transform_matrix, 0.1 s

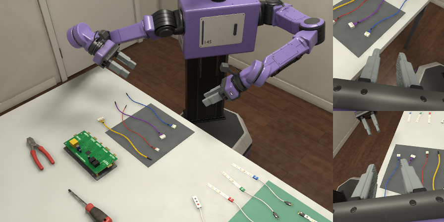R 408 -423 210, 42 75 -51, 86 -50 -2, 45. L 493 -148 94, -23 -76 -61, -92 36 -11, 33. Camera 1472 -414 931, -75 8 -66, 15 99 -4
right matrix: 0.275 0.865 0.420 0.408 0.435 -0.502 0.748 -0.423 0.857 -0.023 -0.514 0.210; gripper: 0.045
left matrix: -0.305 -0.924 -0.228 0.493 -0.535 0.365 -0.762 -0.148 0.788 -0.111 -0.606 0.094; gripper: 0.033

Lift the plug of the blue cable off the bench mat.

right matrix: 0.194 0.931 0.308 0.431 0.464 -0.364 0.808 -0.412 0.865 -0.014 -0.502 0.223
left matrix: -0.287 -0.939 -0.190 0.517 -0.551 0.325 -0.768 -0.203 0.783 -0.116 -0.611 0.081
